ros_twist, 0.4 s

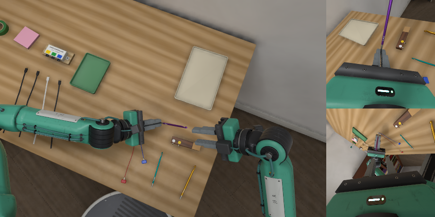R 563 0 205, -26 76 -59, -50 -63 -59, 31. L 553 142 73, 66 -50 -56, -74 -54 -39, 4. Camera 414 23 927, 22 15 -96, 54 -84 0

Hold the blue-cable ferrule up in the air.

right_twist: {linear: {x: -0.001, y: 0.011, z: -0.010}, angular: {x: -0.07, y: 0.12, z: 0.00}}
right_gripper: {position: 0.031}
left_twist: {linear: {x: -0.008, y: -0.006, z: 0.000}, angular: {x: 0.00, y: -0.08, z: -0.09}}
left_gripper: {position: 0.000}
